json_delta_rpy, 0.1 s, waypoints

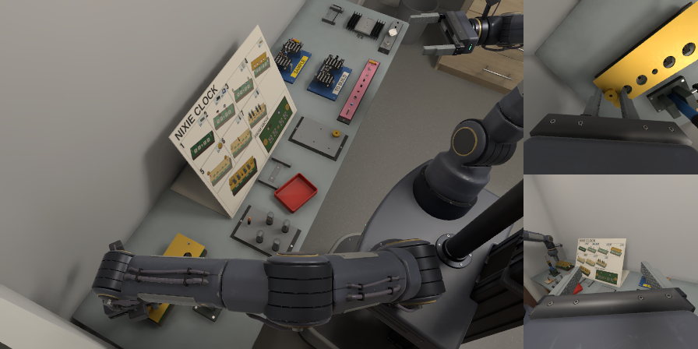R 325 -314 1111, 76 64 -7, 64 -76 -5, 110. L 466 559 864, 0 0 -100, -54 -84 0, 33. Camera 184 595 1759, 27 -44 -86, -80 -60 5

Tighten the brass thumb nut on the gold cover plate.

{"right": {"position": {"x": 0.0, "y": 0.0, "z": -0.1}}, "left": {"position": {"x": 1.0, "y": -0.6, "z": 0.1}, "rotation": {"roll": 0.0, "pitch": 0.1, "yaw": 30.7}}}
